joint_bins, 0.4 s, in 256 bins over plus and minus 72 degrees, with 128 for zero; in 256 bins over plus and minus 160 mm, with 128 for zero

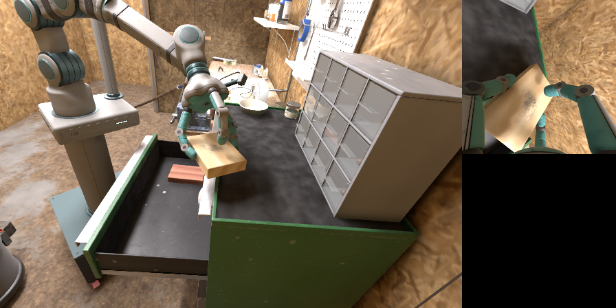R joints -24 -6 68 51 -55 40 137, 777 139 414, 74 -24 -63, 4 -92 39, 80, tips 0 -62 179, 19 11 170, -54 36 179. Camera 1098 -174 693, -55 62 -56, 70 71 10

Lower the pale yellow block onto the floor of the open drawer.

139 103 129 158 146 97 90 90 128 127 128 129 129 128 127 128 128
